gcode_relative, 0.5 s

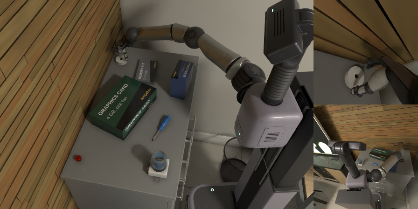R 575 -569 40, 0 0 -100, 63 -78 0, 65, tips 13 1 105, 20 78 106, 6 79 105, -8 34 55. Base. Camera 464 620 1048, -4 -64 -76, -100 5 1

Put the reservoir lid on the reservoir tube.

G91 G1 X1.2 Y0.2 Z-22.1 A0.0 B0.0 C0.0 S51.9
M100 (thumb) 0.1 9.1 0.7
M100 (index) -0.4 -4.5 0.7
M100 (middle) -0.1 -5.9 0.0
M100 (ring) 0.7 0.0 0.6
